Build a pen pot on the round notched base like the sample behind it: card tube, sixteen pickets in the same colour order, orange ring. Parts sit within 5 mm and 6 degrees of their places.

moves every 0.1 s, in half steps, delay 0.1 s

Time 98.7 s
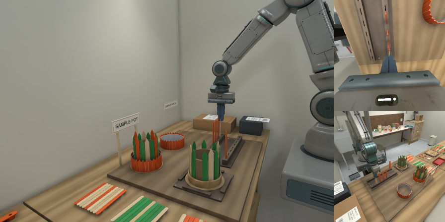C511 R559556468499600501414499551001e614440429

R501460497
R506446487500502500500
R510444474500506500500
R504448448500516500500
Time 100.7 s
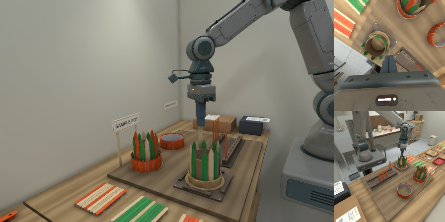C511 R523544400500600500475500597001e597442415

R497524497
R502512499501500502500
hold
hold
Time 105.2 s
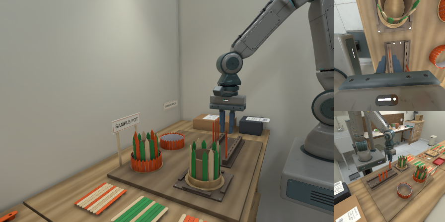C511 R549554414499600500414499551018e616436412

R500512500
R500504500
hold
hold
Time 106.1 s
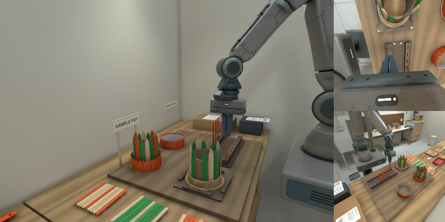C511 R550555413499600500414499551001e615436413

hold
hold
R500478500
R500454500500502500500
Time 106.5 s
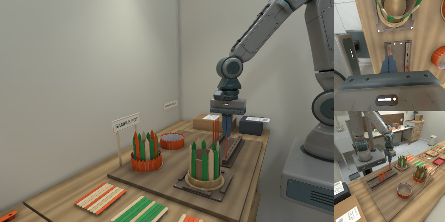C511 R549554414499600500414499551001e616436412

R500438500500510500500
R500432500500520500500
R500428500500530500500
R500426500500536500500
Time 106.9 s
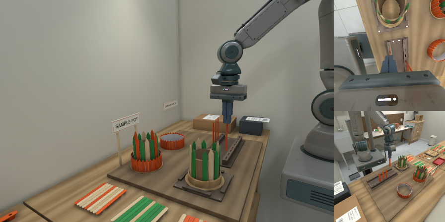C511 R550539413499600500422499562001e624434403

R497426499500540500500
R495428497500540500500
R486434483500538500500
R473446469499538498500
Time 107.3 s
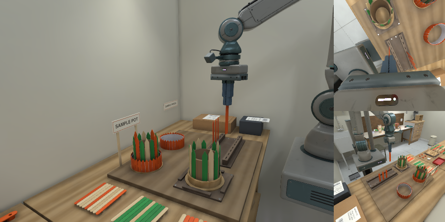C511 R548524412498600500443499582001e630434396

R463468455499538498500
R456488449500538500500
R454500443500538500500
R452504442500538500500
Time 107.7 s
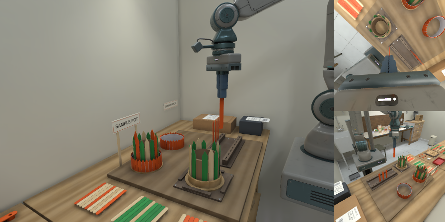C511 R539520401499600501469499595001e624434402

R452506442498540501500
R452506444499540503500
R452504444501538502500e438516537
R452504442500538500500e433518532
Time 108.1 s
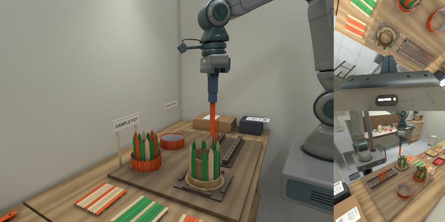C511 R529521389499600501497499600001e611437411

R452510444498540501500
R456518447499540503500
R463536457501538502500
R473554469500538500500
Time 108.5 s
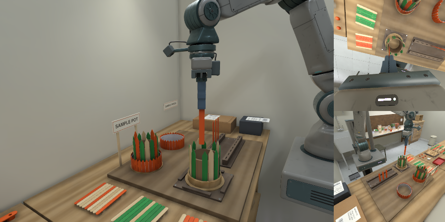C511 R520525378499600500525500597001e597441413

R487566485498540501500
R497570499498538501500
R504566505498526501500
R502560506500514500500
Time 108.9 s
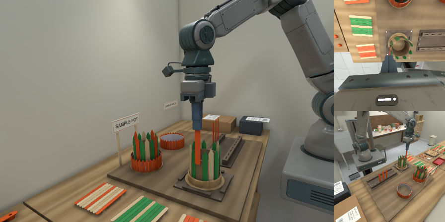C511 R518540376500600500549501587001e590445412

R502544506501506502500
R503528503
R503512503
R501504502
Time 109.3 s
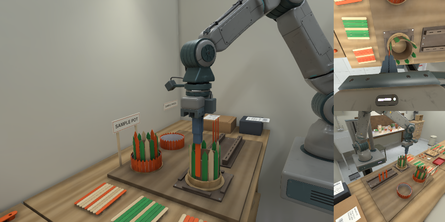C511 R519547377499600500551501586001e588446413

R500500500
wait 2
R503504501
R503508503
R503514503
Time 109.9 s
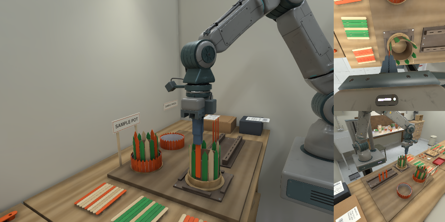C511 R519548377499600500551501586001e588446413

R501518502
R500524500
R500526500
R500522500
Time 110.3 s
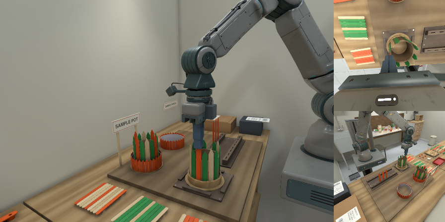C511 R519552377499600500551501586001e586447413

R500514500
hold
R500502500
hold
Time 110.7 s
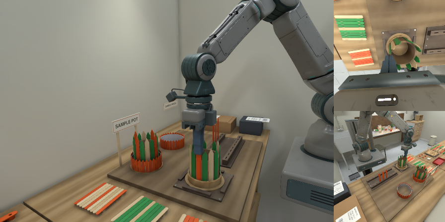C511 R519555377499600500551501586001e585448413

hold
R500500500500500500517
hold
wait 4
R502476499e511496507
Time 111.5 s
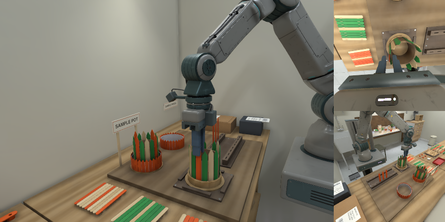C511 R519555377499600500551501586018e585448413

R503456503500502500500
R510456524500510500500
R516472543500522500500
R520486556500532500500
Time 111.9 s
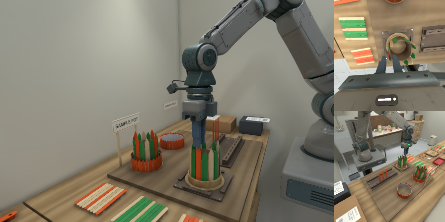C511 R520547380499600500556501583018e591444414

R523494558500536500500
R522498556499538498500
R522498556500538500500
R522498556500538500500
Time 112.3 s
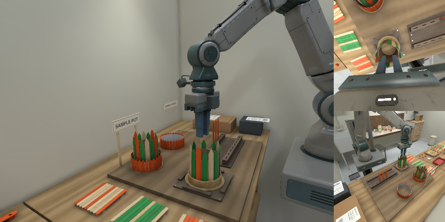C511 R525546393499600500576501565018e599441414

R525498557500538500500
R523498558500538500500
R520498556500538500500
R520498556500538500500
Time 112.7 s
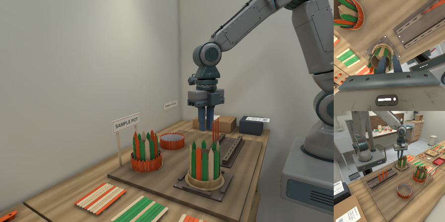C511 R530545405498600500591501541018e605439414

R522498556500538500500
R522498556500538500500
R522498556502538499500
R523498558502538499500
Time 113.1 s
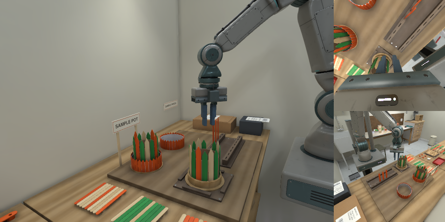C511 R534545417498600500599502514018e609438414

R522498556500538500500
R522500556500538500500
R521502558499538498500
R520504556500538500500
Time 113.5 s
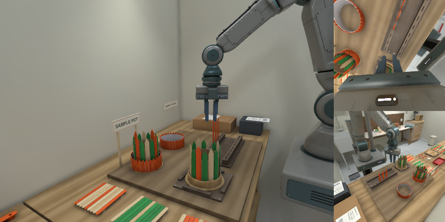C511 R539545429499600501599501485018e612437415

R522508556500538500500
R522512554500538500500
R518518551500536500500
R515530539500526500500
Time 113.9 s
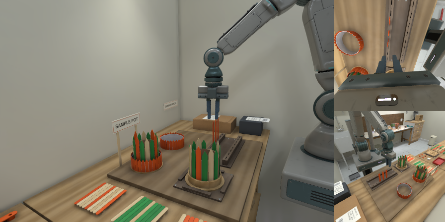C511 R544547441499600500591501458018e612437417

R510540526502516499500
R506536513
R501526504
R500512500
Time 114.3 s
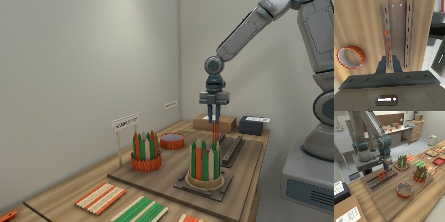C511 R546554446499600501586501449018e609439421

hold
hold
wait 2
R500500500500500500482
hold
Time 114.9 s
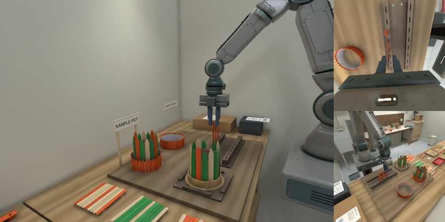C511 R546555446499600501586501449018e608439421

hold
hold
hold
hold
R500478500
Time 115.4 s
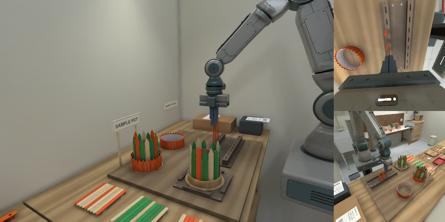C511 R546555446499600501586501449001e608439421

R501458497500498500500
R506452487500490500500
R510460478500480500500
R509468470500470500500
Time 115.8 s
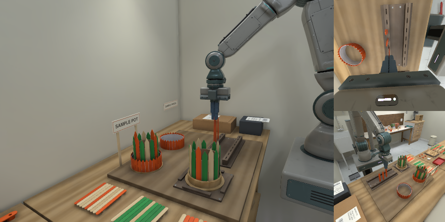C511 R547546444499600501589501455001e614437416

R505474465500464500500
R500478462500462500500
R498482461500462500500
R493486460500462500500
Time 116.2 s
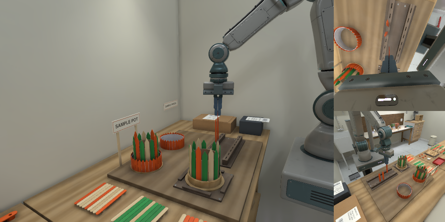C511 R547541436499600501598501481001e618435411

R491488459498462501500
R489490459497462499500
R487492460499462498500
R485494461500462500500
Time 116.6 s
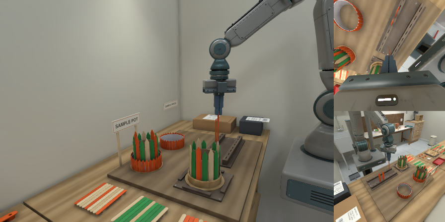C511 R545539427499600500600501510001e619435409

R483496461500462500500
R483498461500462500500
R483500459500460500500
R483500459500462500500
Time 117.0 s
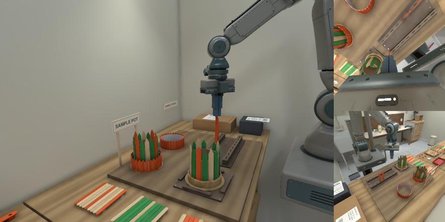C511 R541539418499600501592501538001e617435408

R481500462500462500500
R481502462498462501500
R481502460498462501500
R481502460500462500500
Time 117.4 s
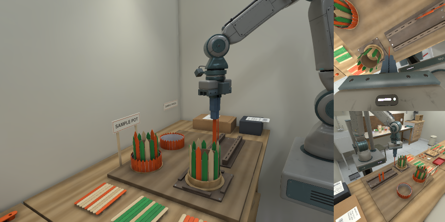C511 R537539409499600500578501563001e614436409

R481504462500462500500e479506513
R481506462500462500500
R481510466500464500500
R483522468500474500500
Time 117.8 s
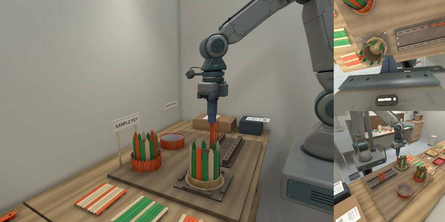C511 R533540401499600500557500582001e609437412

R485532473500486500500
R491532484500494500500
R496524493
R500512500
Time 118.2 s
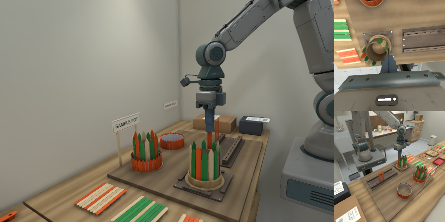C511 R531547397499600500552500586001e603439413

hold
hold
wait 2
R499504498
R496508495
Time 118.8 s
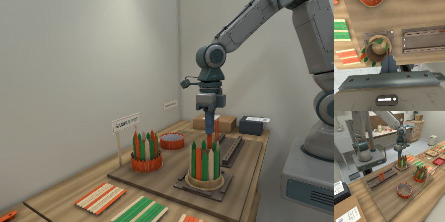C511 R531547398499600500552500586001e603439414

R497512497
R499516498
R500522500
R500526500
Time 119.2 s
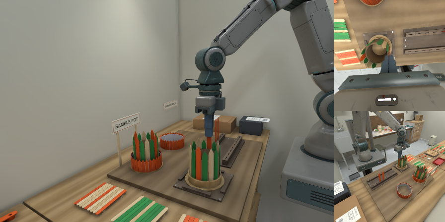C511 R530550397499600500552500586001e600440414

R500522500
R500514500
R500506500
hold
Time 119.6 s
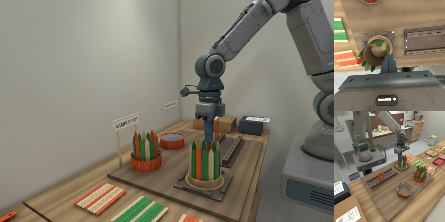C511 R530554397499600500552500586001e598441415

hold
R500502500500498500517
hold
hold
hold
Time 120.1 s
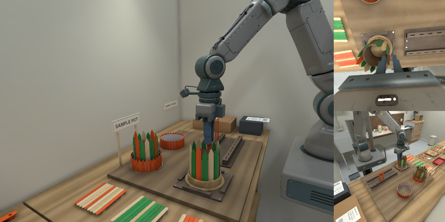C511 R530555397499600500551500586018e598441415

hold
hold
hold
R500476500
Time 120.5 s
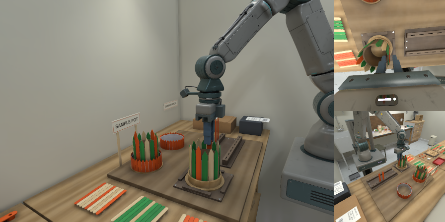C511 R530554397499600500551500586018e598441415

R501456504500502500500
R509456520501512502500
R514472537500522500500
R517486547500530500500
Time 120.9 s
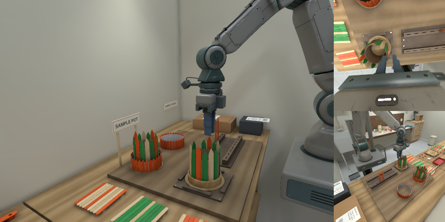C511 R532546401499600500558501581018e605439413

R515494548500536500500
R517498545500538500500
R515498548500538500500
R517498547500538500500
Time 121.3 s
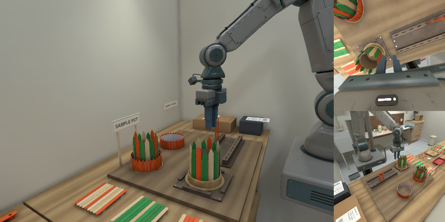C511 R535546411499600500578501563018e609437413

R517498547500540500500
R517498545500540500500
R515498546500538500500
R515498548500538500500
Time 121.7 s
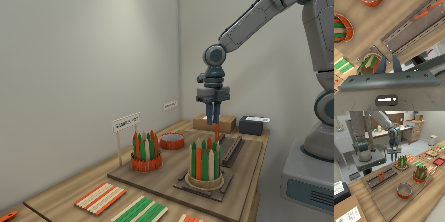C511 R539545421499600500593501537018e612437413

R517498545500538500500
R517498545500538500500
R515498546500538500500
R515500548500538500500
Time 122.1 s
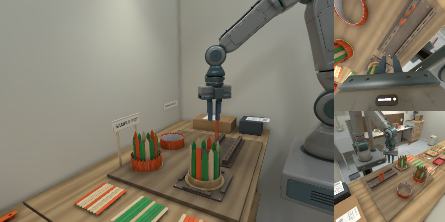C511 R542545431499600500600501510018e614436413

R517500547500538500500
R517502545500538500500
R517504545500538500500
R515506546500538500500
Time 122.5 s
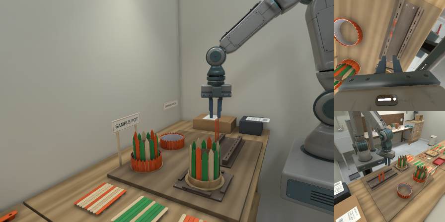C511 R546545441499600500598501481018e614436415

R515508546500538500500
R516512543500538500500
R515518541500536500500
R512528532500526500500
